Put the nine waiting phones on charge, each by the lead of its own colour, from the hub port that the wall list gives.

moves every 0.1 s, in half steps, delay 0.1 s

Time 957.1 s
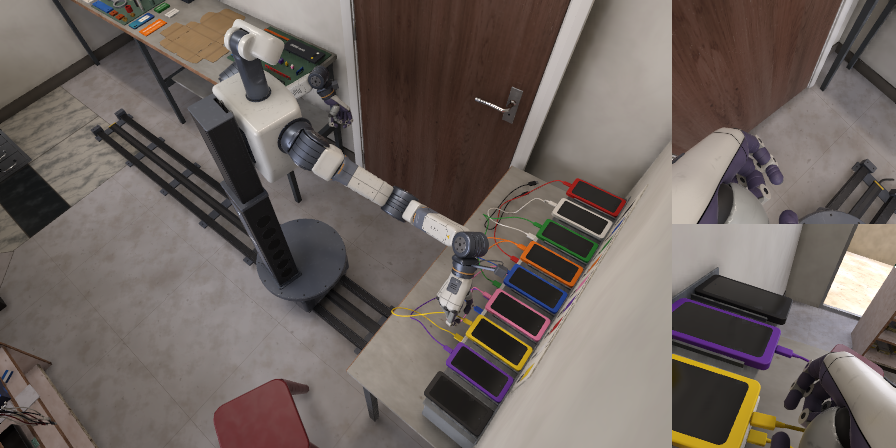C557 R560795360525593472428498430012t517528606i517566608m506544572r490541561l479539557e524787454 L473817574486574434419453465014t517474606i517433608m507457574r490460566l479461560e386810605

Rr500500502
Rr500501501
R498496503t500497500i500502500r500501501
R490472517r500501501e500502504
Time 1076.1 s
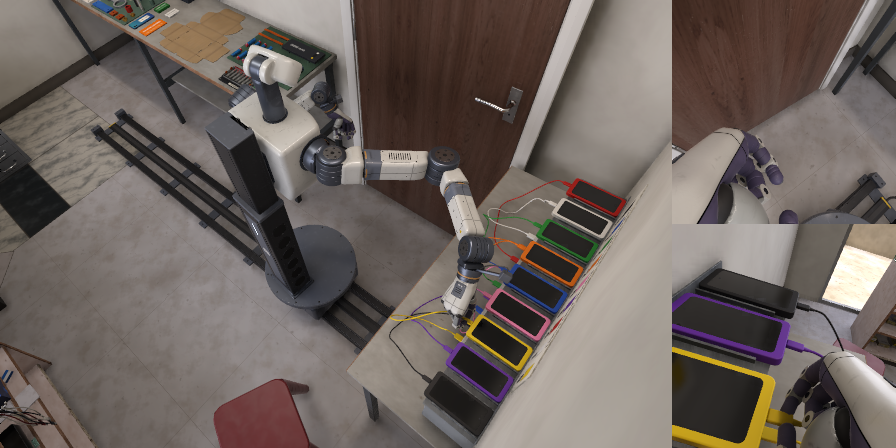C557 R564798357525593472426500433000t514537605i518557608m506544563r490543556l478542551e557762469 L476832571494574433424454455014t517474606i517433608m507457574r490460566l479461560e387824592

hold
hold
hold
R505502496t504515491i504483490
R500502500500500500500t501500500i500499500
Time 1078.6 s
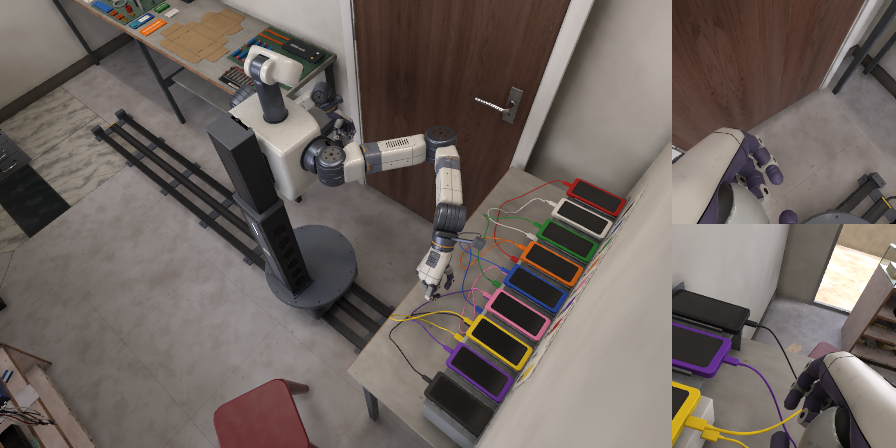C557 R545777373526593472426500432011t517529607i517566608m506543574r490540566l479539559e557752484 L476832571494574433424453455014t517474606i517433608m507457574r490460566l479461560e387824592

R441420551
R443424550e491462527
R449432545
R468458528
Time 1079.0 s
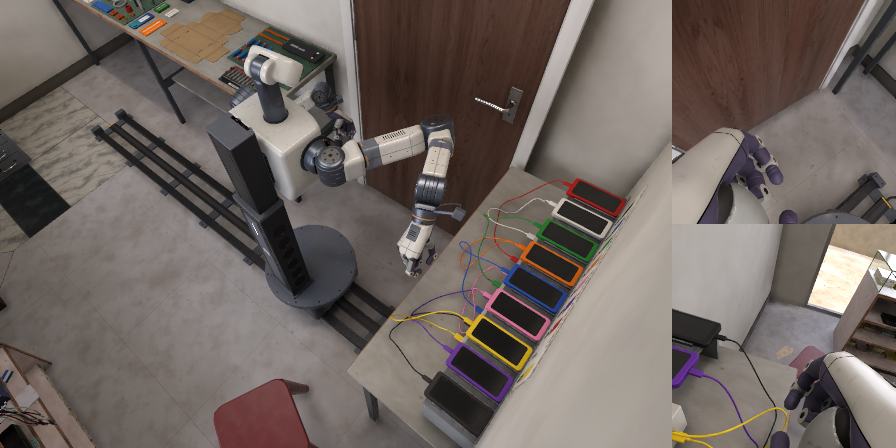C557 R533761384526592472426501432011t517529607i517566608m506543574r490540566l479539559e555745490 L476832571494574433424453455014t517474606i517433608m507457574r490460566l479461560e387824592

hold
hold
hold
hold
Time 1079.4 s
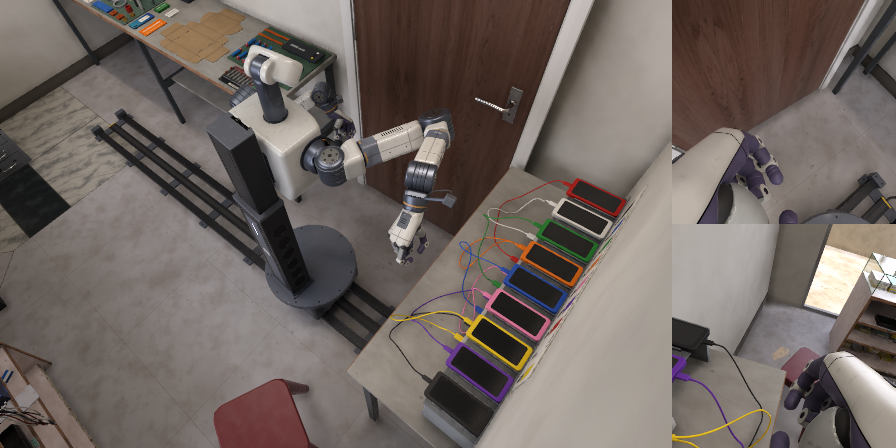C557 R529756387526593472426500432011t517529607i517566608m506543574r490540566l479539559e554742492 L476832571494574433424453455014t517474606i517433608m507457574r490460566l479461560e387824592

hold
hold
hold
hold
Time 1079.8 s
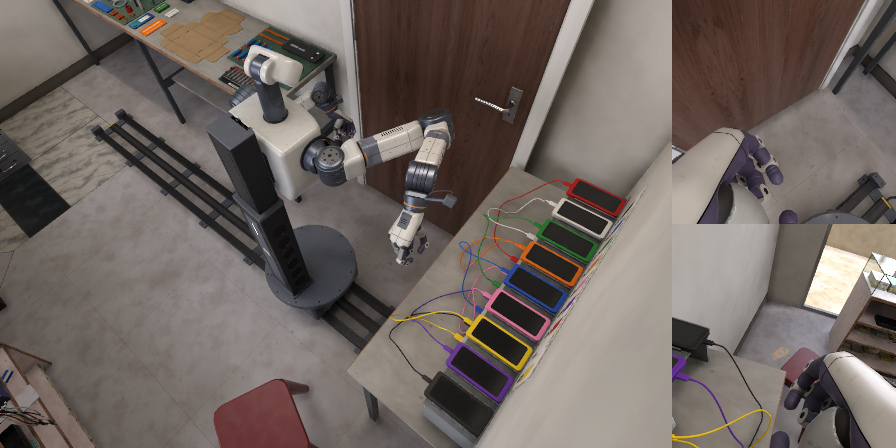C557 R529756387526593472426500432011t517529607i517566608m506543574r490540566l479539559e554742492 L476832571494574433424453455014t517474606i517433608m507457574r490460566l479461560e387824592

hold
hold
hold
hold
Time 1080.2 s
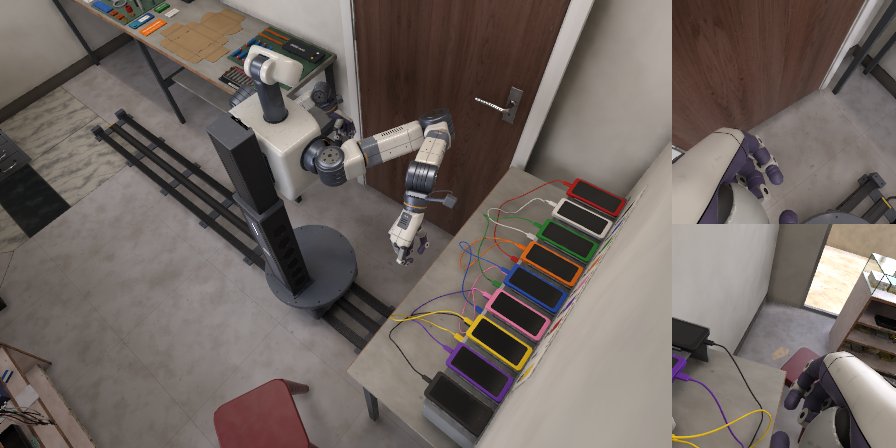C557 R529756387526593472426500432011t517529607i517566608m506543574r490540566l479539559e554742492 L476832571494574433424453455014t517474606i517433608m507457574r490460566l479461560e387824592

hold
hold
hold
hold
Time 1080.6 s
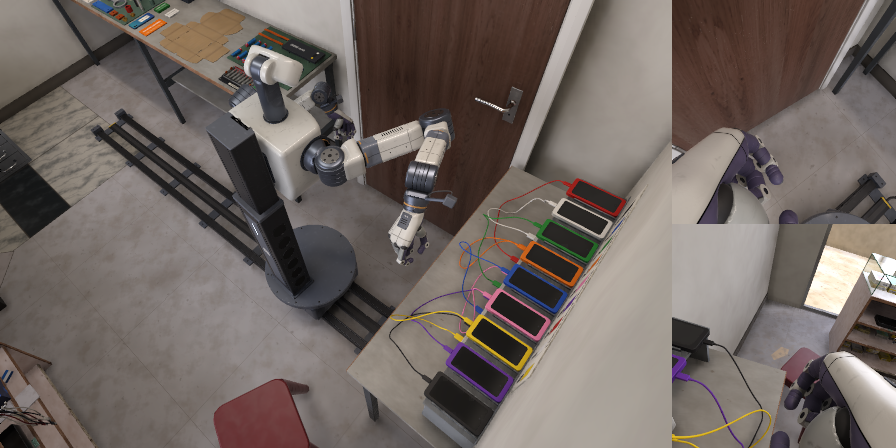C557 R529756387526593472426500432011t517529607i517566608m506543574r490540566l479539559e554742492 L476832571494574433424453455014t517474606i517433608m507457574r490460566l479461560e387824592

done
